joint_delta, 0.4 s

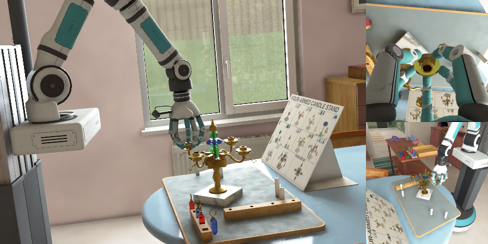R joints -24 22 124 -3 32 -20, 463 174 200, 4 -1 -100, 68 73 2, 43, tips 0 -29 146, 28 -9 146, 17 24 146, -17 24 146, -28 -9 146. Torso joints 707. Base. Camera 434 -1369 543, 1 99 -17, 100 -3 -9

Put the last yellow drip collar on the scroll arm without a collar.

R500505501500494501485t500505498i493503497m495493497r505493497l507502497 B500500500
